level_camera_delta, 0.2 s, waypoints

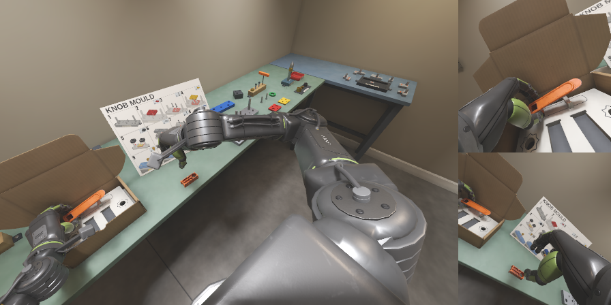R -161 382 342, -14 98 12, -73 -19 65, 44, tips 15 17 125, 24 76 126, 7 76 126, -10 41 66, -22 39 59. L -501 534 232, -25 78 58, 66 58 -49, 22, tips 15 -29 124, 23 -66 125, 6 -66 125, -10 -43 56, -22 -41 51. Base. Head -40 46. Camera 1424, 0 72 69, 100 0 0

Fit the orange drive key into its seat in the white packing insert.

R500500501499500500500t500500500i500500500r500500500l500500500 L501504497499499500486t502485496i499509497m499508497r500500500l501501501
